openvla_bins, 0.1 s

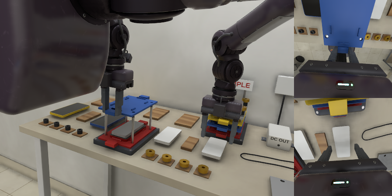R 218 118 721, -6 96 27, 89 18 -43, 74. L -102 34 677, -6 96 27, 88 18 -43, 33. Base. Camera 354, 6 -96 -28

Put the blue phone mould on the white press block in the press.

128 128 128 128 128 128 172 127 129 128 128 128 128 0 128 128 128
